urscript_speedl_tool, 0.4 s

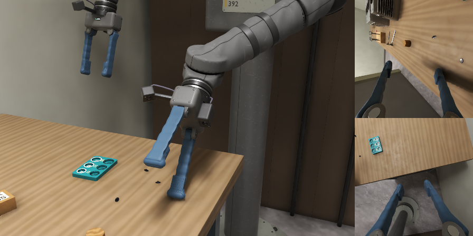R -231 211 989, -15 94 -31, -89 0 46, 60. L -18 300 533, -30 63 -72, 24 78 58, 123. Camera 365, 0 34 94, 100 0 0

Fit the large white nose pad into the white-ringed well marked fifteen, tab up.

speedl(in_tool([0.000, 0.000, 0.000, 0.00, 0.00, 0.00]), a=5) # right
rq_move(131) # right
speedl(in_tool([0.001, 0.005, -0.006, 0.00, 0.00, 0.00]), a=5) # left
rq_move(0) # left
